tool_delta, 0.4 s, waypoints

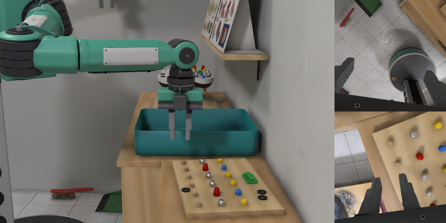R 33 319 1020, 0 100 1, 100 0 -8, 28. L -298 -7 2097, 0 100 0, 55 0 -84, 110. Base. Camera 431, 0 24 97, 100 0 0

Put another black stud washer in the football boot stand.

R379519538499499503500 L500500500 B500500500
